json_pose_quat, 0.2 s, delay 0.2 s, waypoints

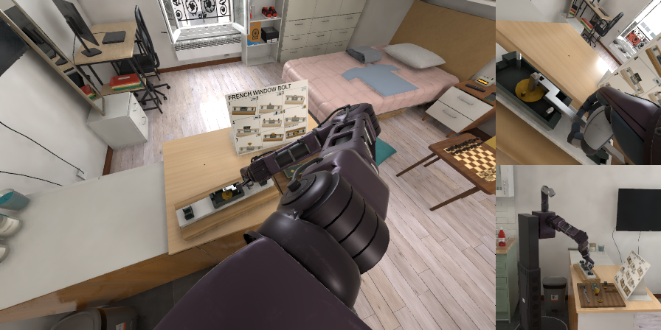R 320 -296 84, -14 9 -99, 92 -36 -17, 3, tips 15 27 90, 15 48 92, 6 38 53, -9 35 47, -18 35 43. Base. Head -48 55. Camera 98 -57 690, 38 -42 -82, -74 -67 0
{"arm": {"position": [0.320, -0.296, 0.084], "rotation": [0.078, -0.824, -0.560, 0.035], "gripper": 0.003, "thumb": [0.015, 0.027, 0.090], "index": [0.015, 0.048, 0.092], "middle": [0.006, 0.038, 0.053], "ring": [-0.009, 0.035, 0.047], "little": [-0.018, 0.035, 0.043]}, "base": [0.000, 0.000, 0.000], "head": [-0.837, 0.959]}

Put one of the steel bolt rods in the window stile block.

{"arm": {"position": [0.320, -0.296, 0.079], "rotation": [-0.006, -0.826, -0.563, -0.012], "gripper": 0.000, "thumb": [0.016, 0.034, 0.087], "index": [0.016, 0.041, 0.088], "ring": [-0.008, 0.035, 0.047], "little": [-0.018, 0.034, 0.043]}}
